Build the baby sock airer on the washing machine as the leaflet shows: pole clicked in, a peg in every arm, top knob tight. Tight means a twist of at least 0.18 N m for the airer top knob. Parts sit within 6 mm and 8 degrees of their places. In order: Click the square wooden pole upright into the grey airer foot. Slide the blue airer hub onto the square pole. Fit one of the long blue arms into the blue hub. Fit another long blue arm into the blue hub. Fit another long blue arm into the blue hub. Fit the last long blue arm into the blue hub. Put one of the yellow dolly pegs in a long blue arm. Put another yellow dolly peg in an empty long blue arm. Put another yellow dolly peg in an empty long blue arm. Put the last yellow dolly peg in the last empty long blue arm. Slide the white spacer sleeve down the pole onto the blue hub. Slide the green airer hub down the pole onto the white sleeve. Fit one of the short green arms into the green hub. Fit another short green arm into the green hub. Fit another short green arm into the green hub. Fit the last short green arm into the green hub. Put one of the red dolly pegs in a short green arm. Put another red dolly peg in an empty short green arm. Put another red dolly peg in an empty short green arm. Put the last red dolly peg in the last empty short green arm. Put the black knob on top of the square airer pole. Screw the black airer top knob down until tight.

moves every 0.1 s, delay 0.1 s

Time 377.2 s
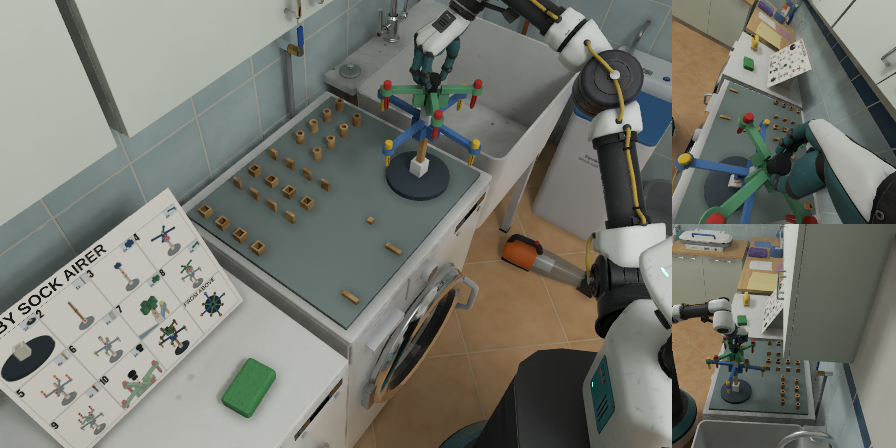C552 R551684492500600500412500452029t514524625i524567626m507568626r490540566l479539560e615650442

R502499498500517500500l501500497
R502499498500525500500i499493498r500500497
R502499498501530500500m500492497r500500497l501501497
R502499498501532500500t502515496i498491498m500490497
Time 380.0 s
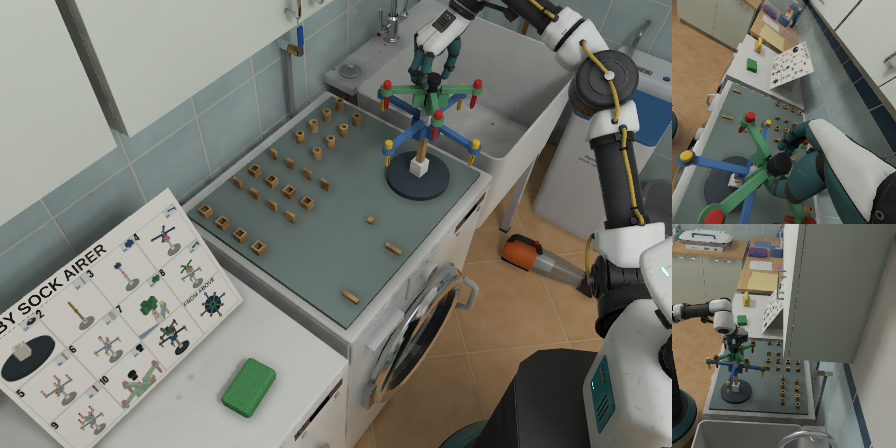C552 R551684492500600500414500449042t515519624i524575625m507575625r490540566l478539559e613649442

R501499498500501501500
R501499497500502501500t500505500i500495500m500495500
R502499497500502500500t500505500i500495500m500495500
R502498498500502500500t500499500i500495500m500495500
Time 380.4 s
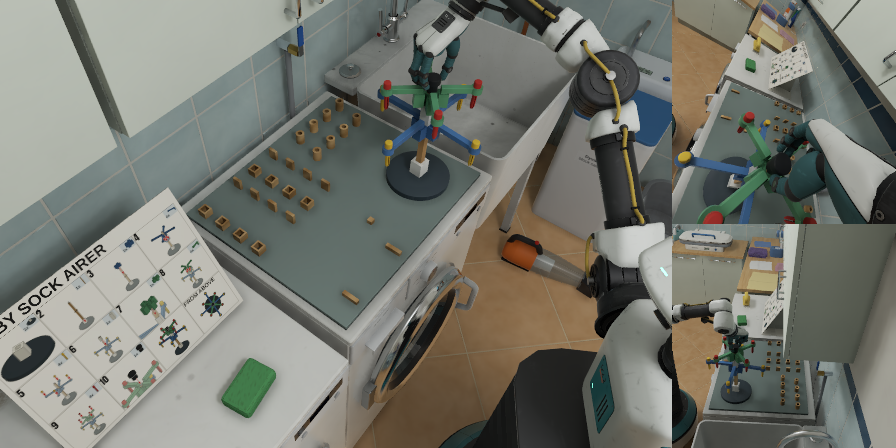C552 R551684492500600500413500450032t515523625i524570625m507570625r490540566l478539559e614650442

R501498498500503500500t500499500i500494500m500499500
R501499498500505500500t501506499i500498499m500498499
R502499498500508500500t501514497i499497499m499496498r500500498l501501498
R503499498500516500500t502518495i499495498m499493497r500500497
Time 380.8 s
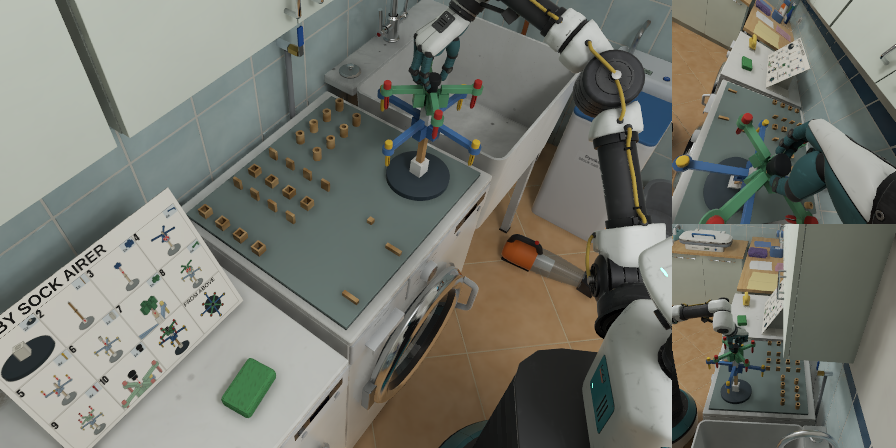C552 R551684492500600500411500454029t515523625i524566626m507568625r490540566l478539559e616650443

R503499498500525500500t502516496l501500497
R502499498501530500500i499492498m500492498r500500497l500500498
R501499498501532500500t503516496i499490498m500490497r500500497l500500498
R501499498501534500500r500500497l500500498
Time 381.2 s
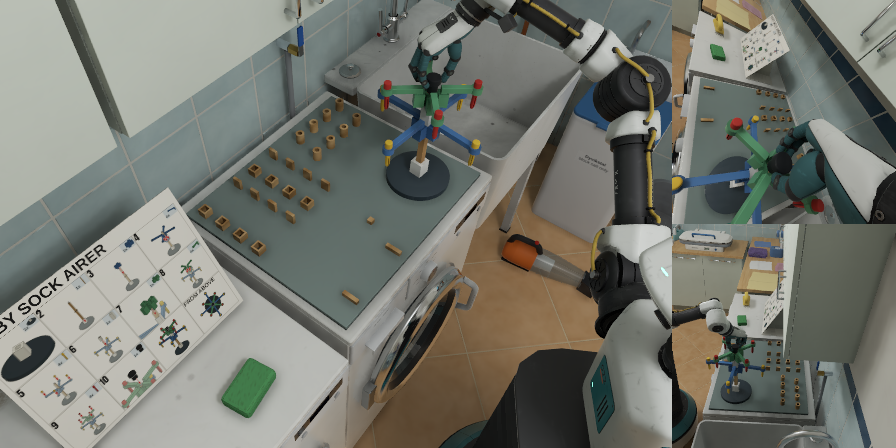C552 R552684492500600500402500483027t514526624i524568625m506568625r490540563l479539556e631657447

R500499498500533500500r500500497l500501498
R500498498500521500500l500501498
Rm500491497r500501497l500501498
hold
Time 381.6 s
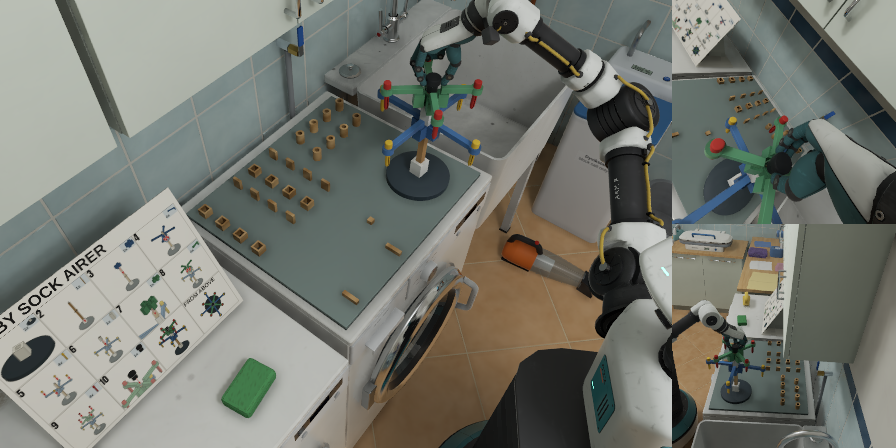C552 R551684492500600500403500523026t515526624i524567626m506567625r491540559l479540553e635676453

hold
Rr499501499l500501499
hold
Rt502512497i499494498m500494498
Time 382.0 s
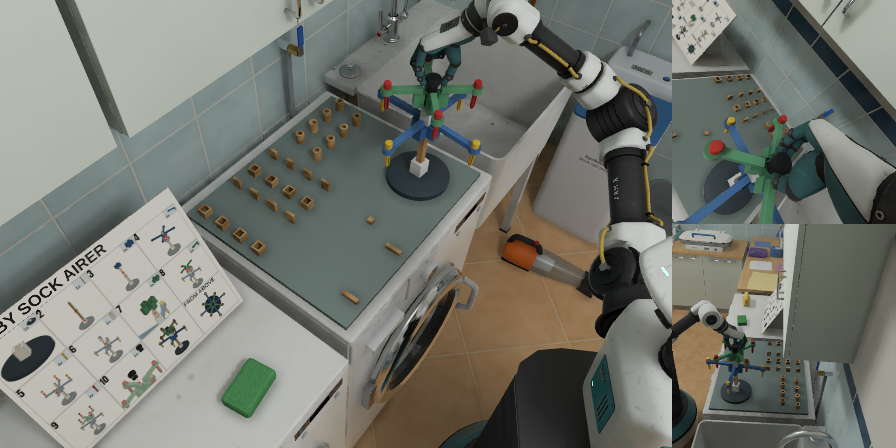C552 R551684492500600500403500524026t515526624i524567626m506567625r490541557l478542552e635676453

R501498498500499500500t500504499i500498499m500498499r501500500l500499500
R501498498500496500500t500499500i500501500m500501500l500499501
R501498498500491500500t500497500i500503500m500503500
R501499498500485500500t500495500i500506500m500505500r500499501
R502499498500477500500t500493500i499508500m500507500r500498503l501498502
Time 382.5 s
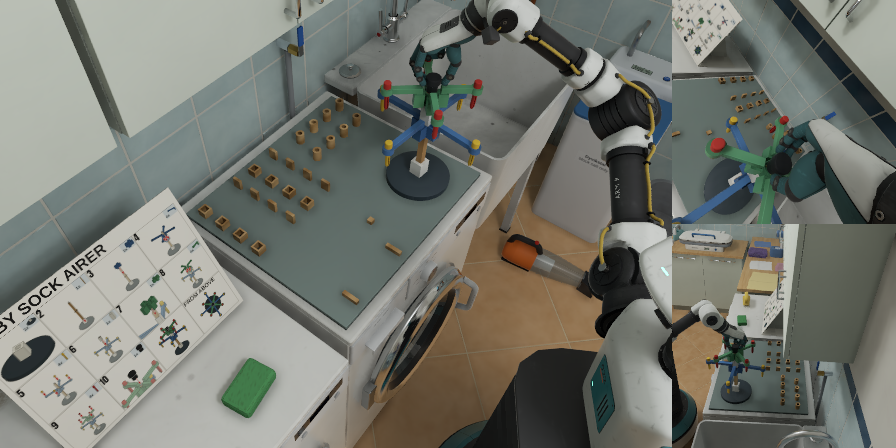C552 R551684492500600500402500518030t515524624i525569626m506569625r491541557l478541552e636673452

R502499499500470500500t500496500i499505500m500504500r499499506l501498503
R501497499500467500500r499500504l501499505
R500497498500468501500r500500503
R499497498500469501500i500499500r500500502l500500503
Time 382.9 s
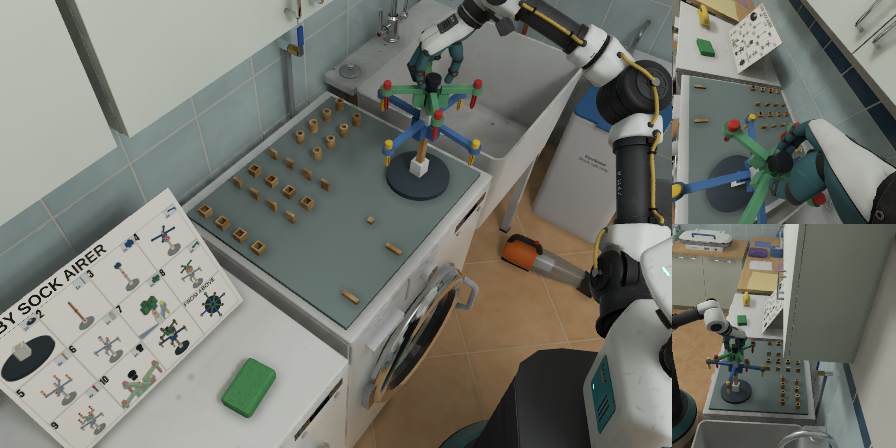C552 R552684492501600500402501481042t514518624i524575625m506575625r490540562l479539556e630656446

R499498498500475501500r500500502
R499498497501486501500r500500502l500500502
Rr500500502
hold
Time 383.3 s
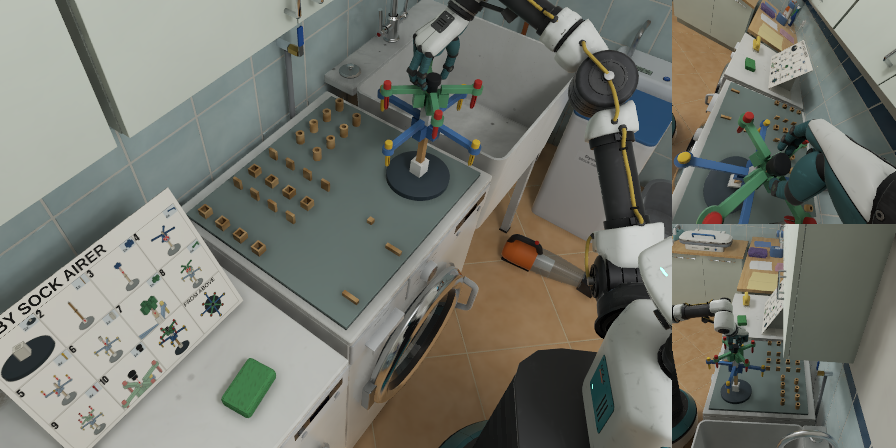C552 R551684492500600500414501450042t514518624i524575625m506575625r490540565l479539559e613649442

hold
hold
hold
R501499498500501500500t501505500i500495500m500495500
